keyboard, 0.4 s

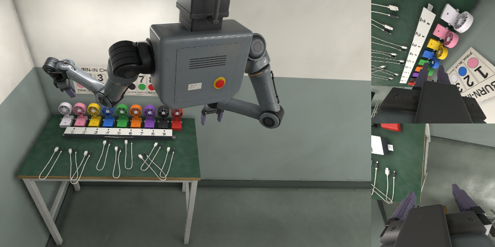R 208 921 1166, 0 100 0, 93 0 36, 94. L -578 824 1227, 17 93 31, -33 -25 91, 26. Base. Camera 1133, 4 63 77, 100 -7 0

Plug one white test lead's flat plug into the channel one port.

L> a39 f11 s37 i3 q12 l4
